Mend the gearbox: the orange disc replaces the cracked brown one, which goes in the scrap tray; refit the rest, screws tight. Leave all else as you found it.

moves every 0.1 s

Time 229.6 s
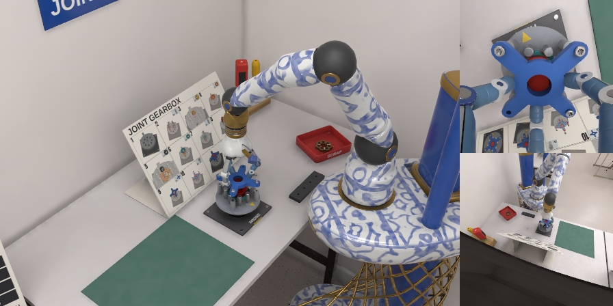C538 R501753549500600498400500500050t500463646i538522646m484509645e554642513

R500508500
R500508500
R500508500
R500508500m512496495
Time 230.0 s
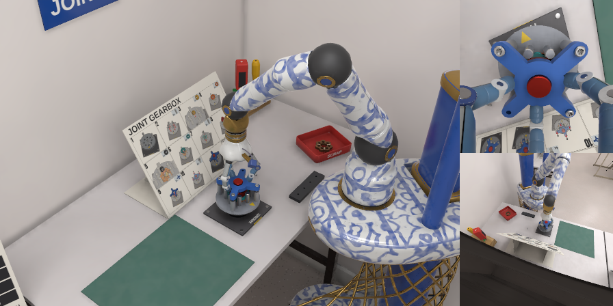C538 R501757549500600498400500500050t500463646i538522646m484509645e552643513

R500505500
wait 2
R500500500t500509498i486491497m509496496
Rt500503499i495497499m503499499
Rt500499500i501500500m499500500
Rt500499500i501501500m499501500
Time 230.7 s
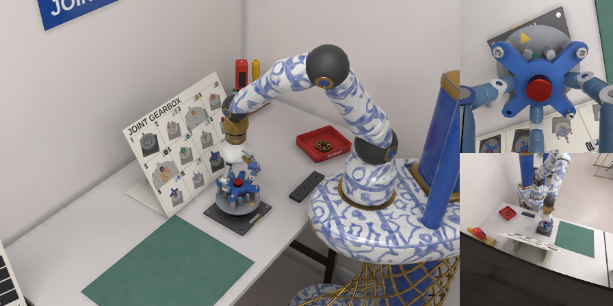C538 R501758549500600498400500500054t500462646i540523646m483510646e551644513

Rt500498500i501501500m498501500
Rt500498500i502501500m498501500
Rt500494500i505503500m493504500
Rt500490500i508505500m485509500
Rt500492500i506503500m481511500
Rt500497500i502501500m483510500
